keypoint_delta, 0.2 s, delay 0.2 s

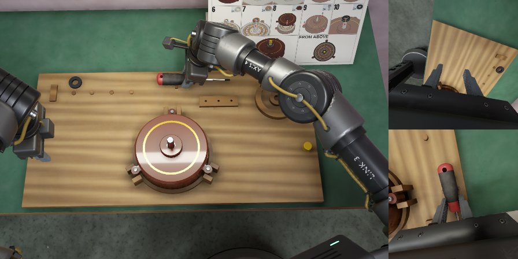R -25 1050 565, -30 96 -1, -2 0 100, 27. L -337 910 321, 0 100 0, -9 0 100, 50. Base. Camera 1088, 0 93 37, 100 0 0

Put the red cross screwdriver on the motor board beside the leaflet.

R500501500500499487500499513 L500500500 B500500500
